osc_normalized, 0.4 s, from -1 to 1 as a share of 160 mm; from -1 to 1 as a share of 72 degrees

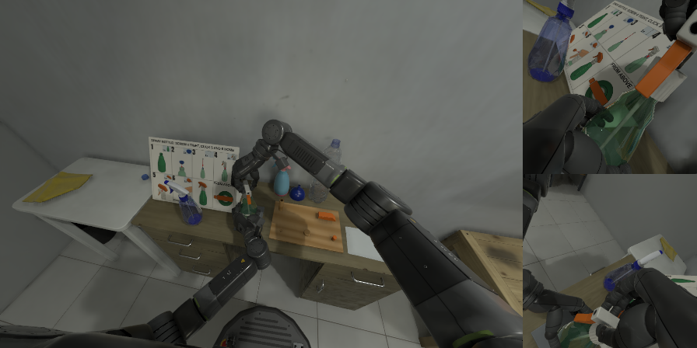R 465 110 230, 0 0 -100, -37 93 0, 15, tips 15 30 124, 21 61 125, 4 60 125, -13 60 122, -28 62 109. L 494 110 72, 91 -18 -37, -20 -98 -1, 62, tips 18 -12 124, 22 -89 126, 5 -89 125, -12 -91 121, -27 -87 109. Base. Head 7 44. Camera 78 10 688, 71 9 -70, 12 -99 0

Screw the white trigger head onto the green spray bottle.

[0.000, 0.000, 0.000, 0.000, 0.000, 0.000, 0.75, 0.000, 0.000, 0.000, 0.000, -0.044, 0.002, 0.000, -0.003, 0.002, 0.000, -0.045, 0.001, -0.001, -0.049, 0.000, 0.000, 0.000, 0.000, 0.000, 0.000, 0.000, 0.02, 0.000, 0.000, 0.000, 0.000, 0.000, 0.000, 0.000, 0.000, 0.000, 0.000, 0.000, 0.000, -0.009, 0.000, -0.001, 0.000, 0.000, 0.000, 0.000, 0.000]
